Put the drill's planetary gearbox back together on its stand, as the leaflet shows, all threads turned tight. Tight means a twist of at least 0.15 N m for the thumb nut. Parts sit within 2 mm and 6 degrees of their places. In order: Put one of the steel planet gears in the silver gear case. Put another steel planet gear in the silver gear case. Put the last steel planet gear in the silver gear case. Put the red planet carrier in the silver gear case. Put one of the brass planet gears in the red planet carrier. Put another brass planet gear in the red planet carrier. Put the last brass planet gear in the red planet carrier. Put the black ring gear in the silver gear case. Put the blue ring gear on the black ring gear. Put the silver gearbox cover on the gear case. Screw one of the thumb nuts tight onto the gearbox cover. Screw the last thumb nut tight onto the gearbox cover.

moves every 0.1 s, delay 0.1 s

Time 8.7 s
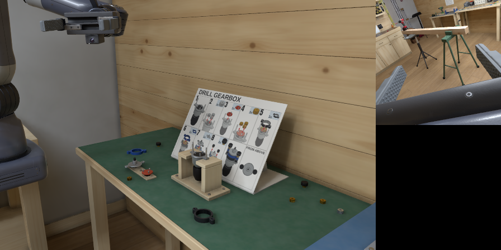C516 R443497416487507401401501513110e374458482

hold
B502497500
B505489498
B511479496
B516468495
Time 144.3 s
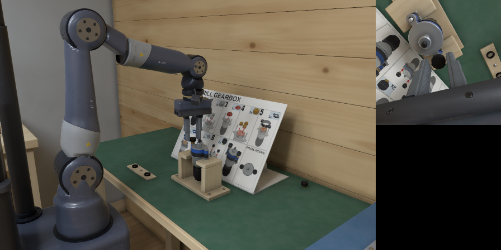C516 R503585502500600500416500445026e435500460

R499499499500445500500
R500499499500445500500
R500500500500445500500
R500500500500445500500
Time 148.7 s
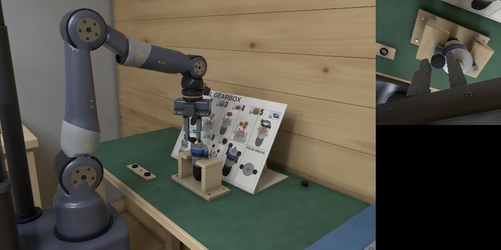C516 R503585502500600500599500485026e435500460

R500499499501444500500
R500500499500444500500
R500500500500445500500
R500500500500444500500
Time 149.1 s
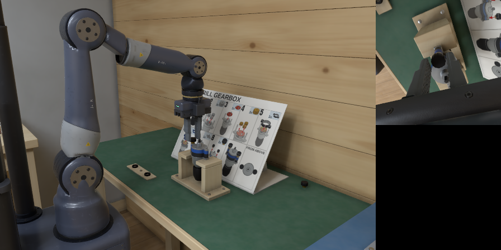C516 R503585502500600500570500571026e435500460

R500500500500445500500
R500500499500444500500
R500499499500445500500
R500499499500445500500
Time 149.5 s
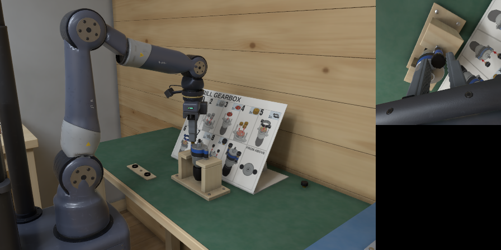C516 R503585502500600500495500600026e435500460

R500500500500444500500
R500500500500444500500
R500500500500444500500
R500499499500445500500
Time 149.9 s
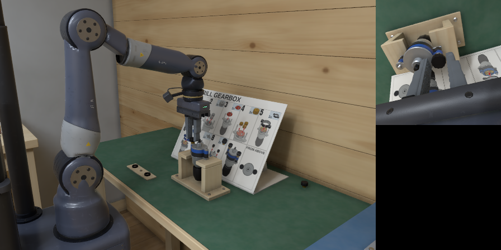C516 R503585502500600500422500563026e435500460

R500499499500444500500
R500500500500444500500
R500500500500444500500
R500500500500444500500
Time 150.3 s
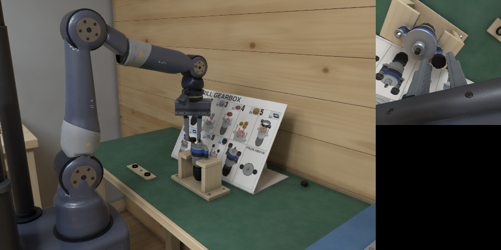C516 R503585502500600500401500483026e435500460

R499499499500445500500
R499500499501444500500
R500500499501444500500
R501500500500444500500
